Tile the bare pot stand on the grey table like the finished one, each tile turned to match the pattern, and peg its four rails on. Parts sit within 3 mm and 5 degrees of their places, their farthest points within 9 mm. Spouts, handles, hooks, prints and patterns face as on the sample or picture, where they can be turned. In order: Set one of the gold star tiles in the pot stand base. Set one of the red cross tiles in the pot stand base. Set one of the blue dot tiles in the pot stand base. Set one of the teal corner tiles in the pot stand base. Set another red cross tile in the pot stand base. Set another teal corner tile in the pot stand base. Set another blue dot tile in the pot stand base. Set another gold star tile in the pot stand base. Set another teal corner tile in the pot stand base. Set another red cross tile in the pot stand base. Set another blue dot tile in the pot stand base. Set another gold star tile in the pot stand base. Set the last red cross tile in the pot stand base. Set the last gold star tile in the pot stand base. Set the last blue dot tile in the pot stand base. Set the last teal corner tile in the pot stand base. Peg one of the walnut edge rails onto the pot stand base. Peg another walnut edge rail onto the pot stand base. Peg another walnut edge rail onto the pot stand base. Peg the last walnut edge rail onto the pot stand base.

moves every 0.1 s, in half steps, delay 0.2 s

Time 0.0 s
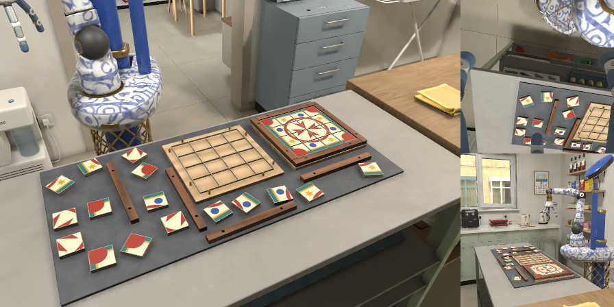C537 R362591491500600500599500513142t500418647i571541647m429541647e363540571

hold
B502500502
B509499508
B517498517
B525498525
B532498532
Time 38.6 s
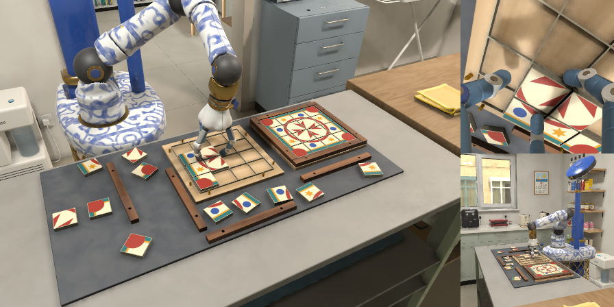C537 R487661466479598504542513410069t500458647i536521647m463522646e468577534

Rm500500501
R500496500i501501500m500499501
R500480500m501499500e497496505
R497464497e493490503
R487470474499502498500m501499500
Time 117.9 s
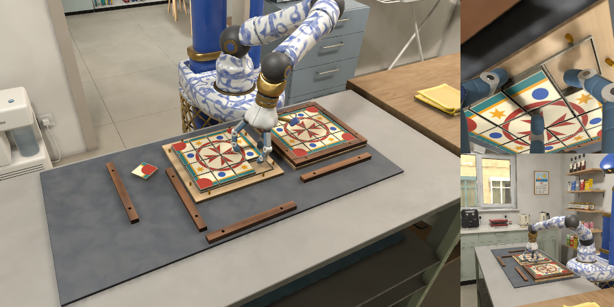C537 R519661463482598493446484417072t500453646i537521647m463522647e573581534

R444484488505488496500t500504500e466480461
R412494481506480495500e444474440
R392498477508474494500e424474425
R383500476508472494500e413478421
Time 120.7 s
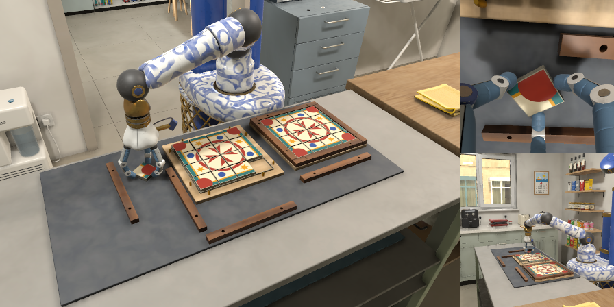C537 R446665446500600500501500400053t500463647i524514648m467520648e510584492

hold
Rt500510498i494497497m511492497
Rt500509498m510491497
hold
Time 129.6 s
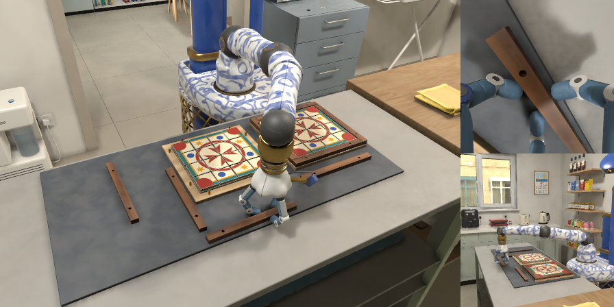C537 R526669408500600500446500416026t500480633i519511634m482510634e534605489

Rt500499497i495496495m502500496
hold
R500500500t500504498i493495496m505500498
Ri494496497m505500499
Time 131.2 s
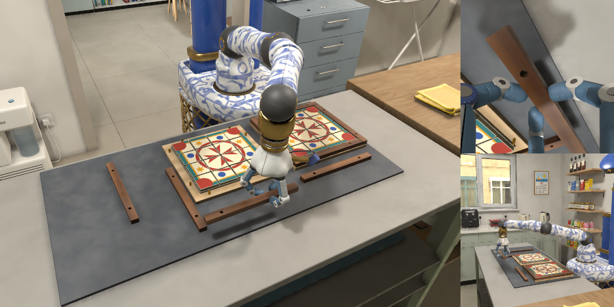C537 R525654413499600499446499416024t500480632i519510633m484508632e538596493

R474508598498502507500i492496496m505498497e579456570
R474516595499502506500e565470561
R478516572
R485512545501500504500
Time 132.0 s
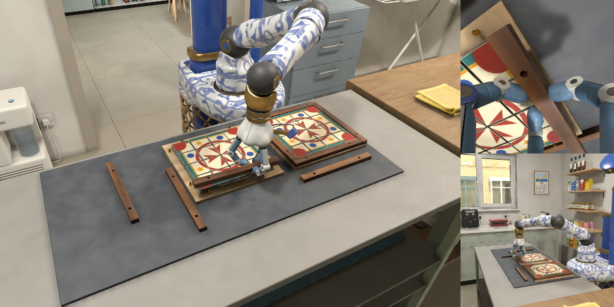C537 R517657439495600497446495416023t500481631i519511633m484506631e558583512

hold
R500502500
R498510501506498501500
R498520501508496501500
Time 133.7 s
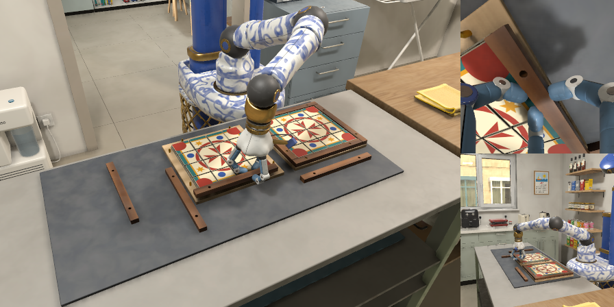C537 R516663439494600502447498415023t500480632i520510633m485507631e557587509

Ri492497496m504500498
R500502500t500502499i493497497m503501499
R500506500
R500508500
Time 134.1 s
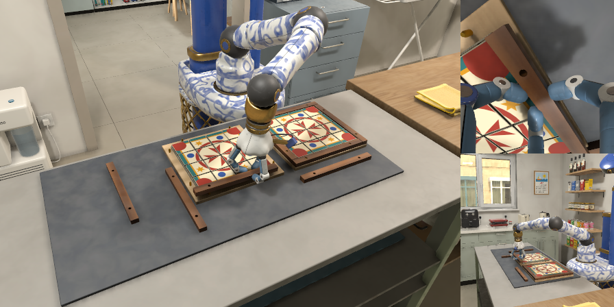C537 R516663439493600502447498415023t500481632i519510633m485506631e557587509

R500506500
hold
hold
Rt500501499i496498498m502500499
Rt500500501i499500500m501500500
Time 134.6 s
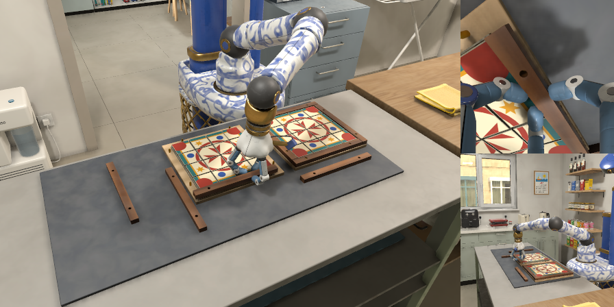C537 R516664439493600502447498415024t500480631i521511633m484507632e557587508

Rt500499500i501500500m499501500
Rt500498500i501501500m498501500
Rt500497500i502501500m498502500
Rt500496500i502501500m497502500
Rt500494501i503502499m495504500
Rt500494502i501501500m495504501
Rt500494502i500501500m497504501
hold
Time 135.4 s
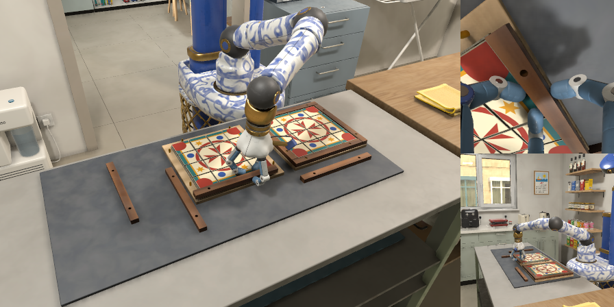C537 R516664439493600502447498415033t500476631i523512633m480510632e557587508

Rt500496502
Rm499501500
R500500500
R500498500t500498502
R500490500t500498502e503502500
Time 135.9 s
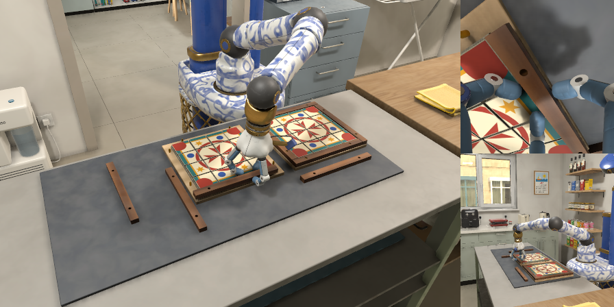C537 R516664439494600502447498415037t500472632i523513633m478513632e557587508

R500478500t500499502
R491478489496500495500t500502500
R474490467490500488500t500503499
R468498457489500486500
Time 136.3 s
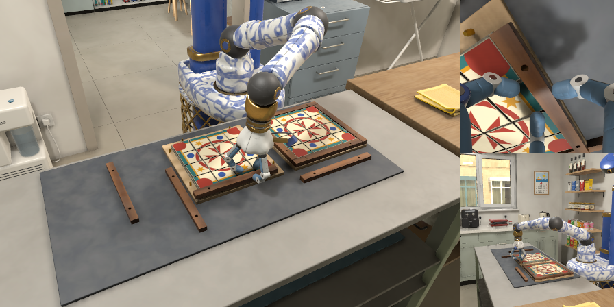C537 R516661438495600501447498415038t500471634i523513633m477513632e556586508

R475498466491500489500
R489498483492500493500
R495500494
hold
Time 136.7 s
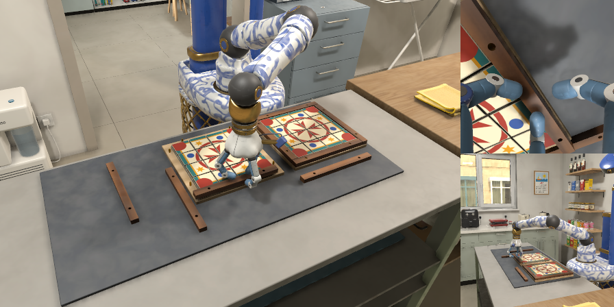C537 R511660430503600494446497416037t500474633i523513633m477513632e549585504

hold
hold
R501504502
R503510500
R503514500
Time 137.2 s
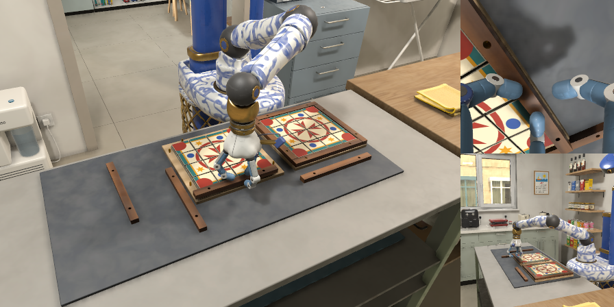C537 R511661430503600494446496416037t500474633i523513633m477513632e549585504

R500514500e505512496
R500514500
R500514500
hold
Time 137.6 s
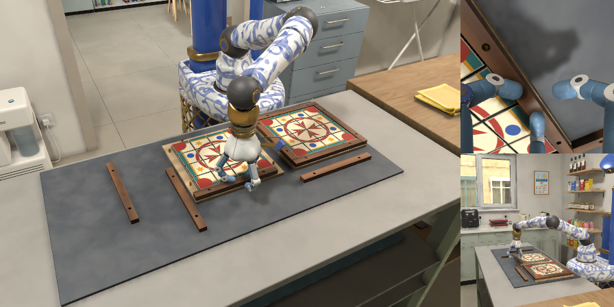C537 R511663430503600494446496416036t500474632i523513633m478513632e549586503

hold
R499504498t500500501i497498499m501499501
R499496498500500500500t500502500i494497497m504497499
R499486498t500503499i494496496m505497498
R500478500t500499501i502501501m499501501
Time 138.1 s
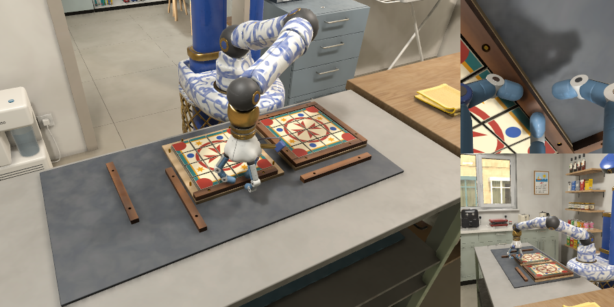C537 R511664430503600494446497416035t500474632i521512633m478513632e549586503

R501482502
hold
Rm498501501
hold
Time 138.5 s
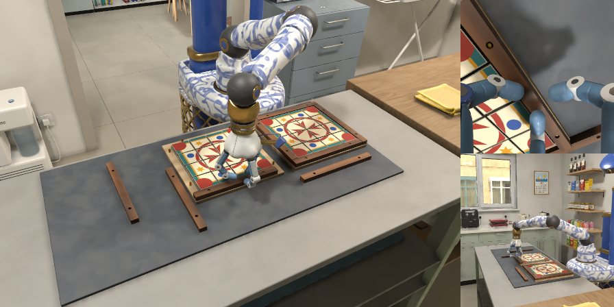C537 R511660430503600494446497416035t500474633i521512633m479513632e549585504

R495500497500502500500t500498500i502502500m498501500
R473494486502512499500m498501500
R449488472503524500500i502501500
R422492458506536501500e435534452
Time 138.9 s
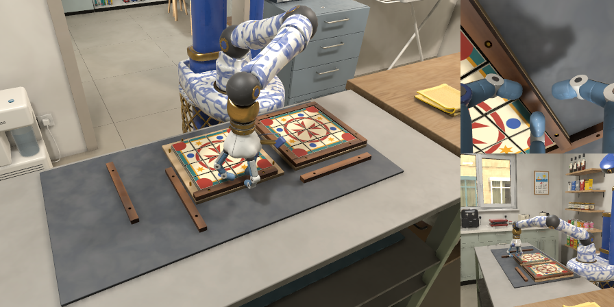C537 R509660429503600494443497418038t500473633i523514633m477514633e547585502

R403498447506544501500e411548441
R395506441506548501500e391554444
R399512445504546502500
R423516459501534502500
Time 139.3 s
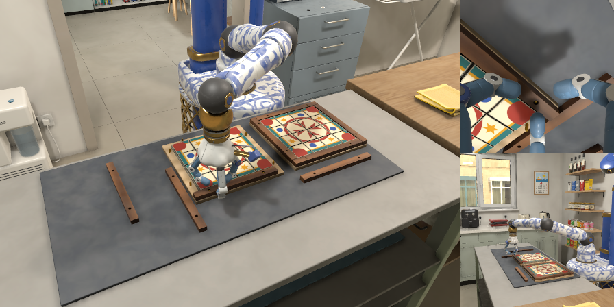C537 R489659418501600499420500440040t500472633i524514633m476514633e528595490

R453514474500522500500
R479506486
hold
R500500500498500501500
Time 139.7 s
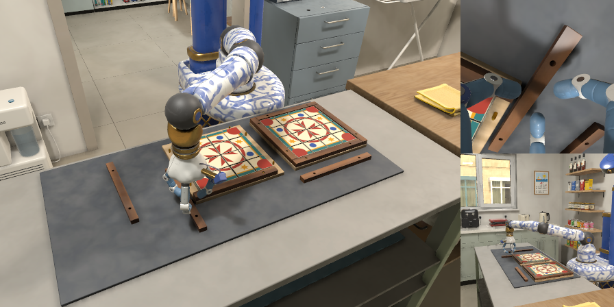C537 R478662412500600501411501455040t500472633i524514633m476514633e511602485

hold
R500502500
R500516497
R502530496
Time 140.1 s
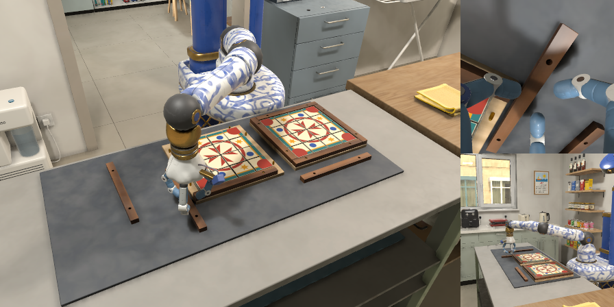C537 R477662412500600500411500455040t500472633i524514633m476514633e511602485

R500530497
R500520500t500504500i497498500m502498500
R501512502t500509500i492496500m507496500
R500508500t500512500i490494500m510494500
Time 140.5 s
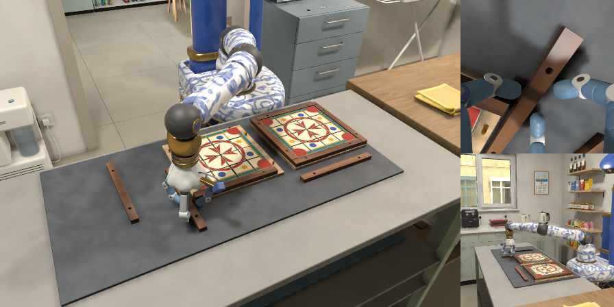C537 R478668411500600500411500455037t500474633i523513633m477513633e512604485

R500504500t500501499i497499498m503499498
R498502501t500501497i497497496m503498496
Rm502497496
Rt500504498i497497498m502497498
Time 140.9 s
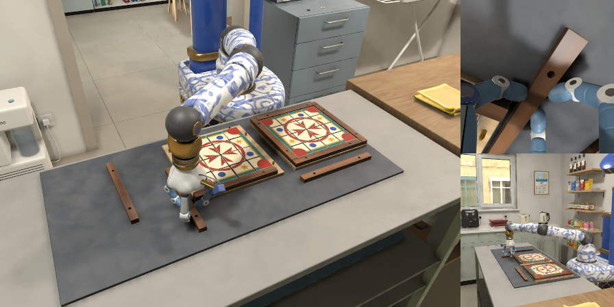C537 R478669411500600500411500455026t500478632i517511631m483511631e512605485

Ri498497499m501497500
hold
Rt500504499
hold
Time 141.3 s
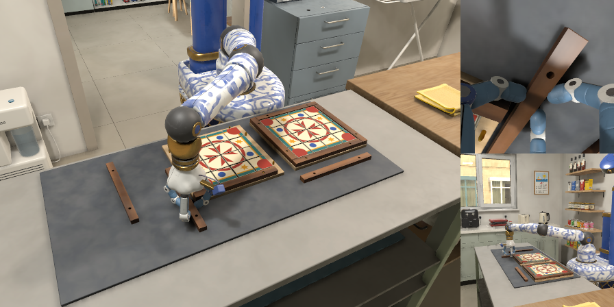C537 R478669411500600500411500455025t500479632i516511631m483511631e512605485

hold
R500492500
R500482500t500504498i499496499m501496499
R500468500
R500458500
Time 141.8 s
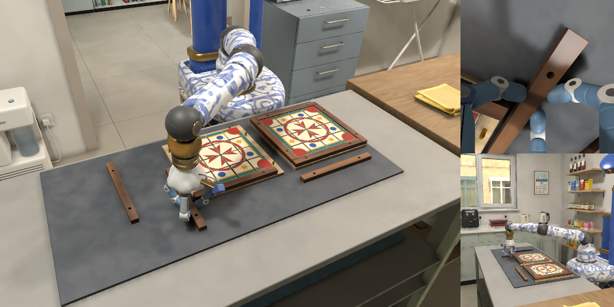C537 R478667411500600500411500455025t500479632i516511631m483511631e512604485

R500450500
R501448504
R505456522500488500500e528472509
R512470544500474500500e565462517
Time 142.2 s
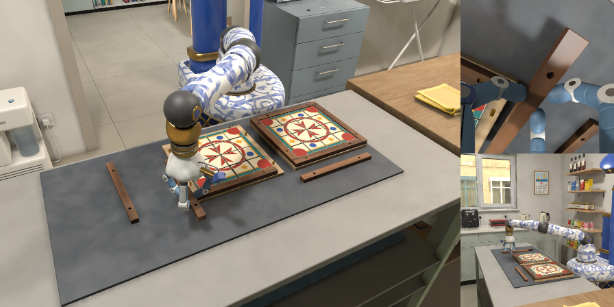C537 R478656412500600500411500454025t500479632i516511632m483510632e510599486

R518482570500462503500e594450530
R522494590500452503500e601444542
R524498599503446503500e589444549
R522500598504446505500e574446553
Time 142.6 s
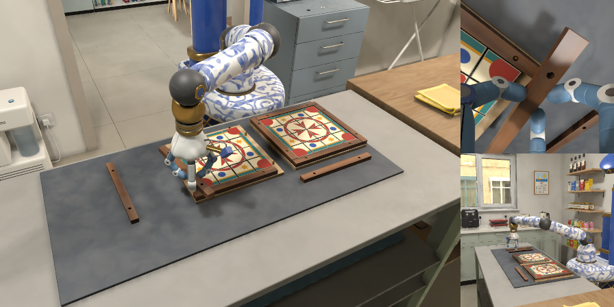C537 R481653425499600498426498433025t500479632i516511632m483510632e528589493

R522500598503446503500i500495499e564448557
R524500599503446503500
R524500599504446505500
R522500598504446505500
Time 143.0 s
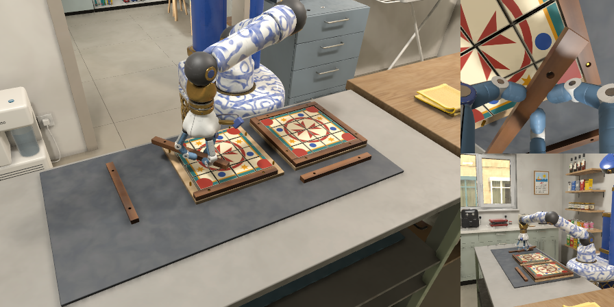C537 R486653449498600497464497407025t500478632i517510632m483510632e543576506

R522498598505446503500
R524500596505446503500e523450574
R524500596504448505500e520452579
R523502595504448505500i500496499m500496499e508452583
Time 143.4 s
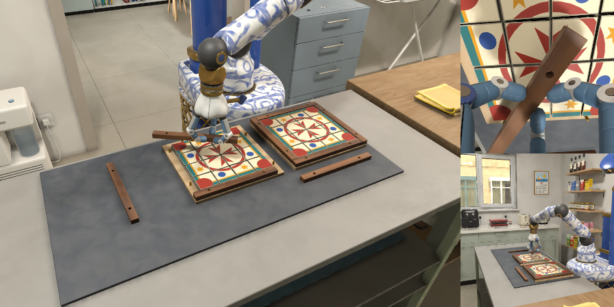C537 R491653471496600497504497400025t500478632i517510632m483510632e549564522

R520508589505450503500e500458577
R517516579505456503500e497468567
R514516558503468503500e498478548
R509512539501478502500
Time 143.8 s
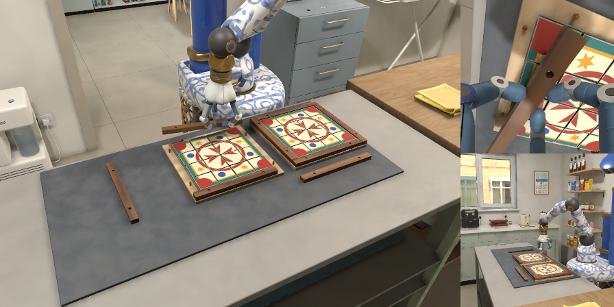C537 R495655487495600497535499406025t500478632i517510632m483510632e549554539

R504506520503488500500
hold
hold
hold
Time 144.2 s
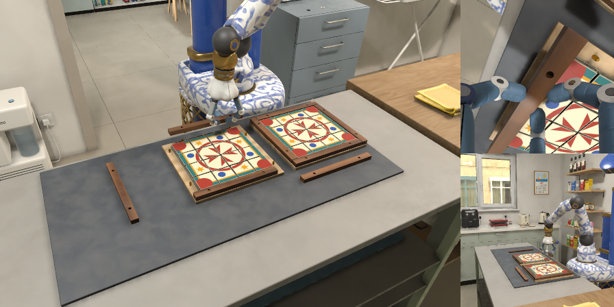C537 R496657493495600497545500411025t500478632i517510632m483510632e548552544

R499510498497502497500
R499522498495502494500
R497522500496500495500
R498518501
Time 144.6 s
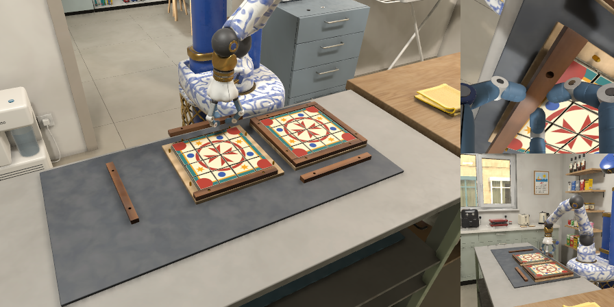C537 R496659492497600496544497410025t500478632i517510632m483510632e546551542

R500514500
R500512500
R500510500
R500508500
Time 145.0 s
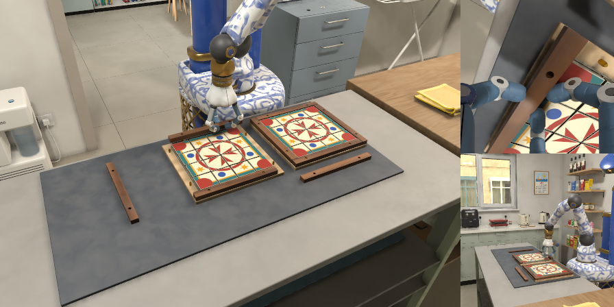C537 R496663492498600495544497410025t500478632i517510632m483510632e544551540

R500506500
R500502500
hold
hold
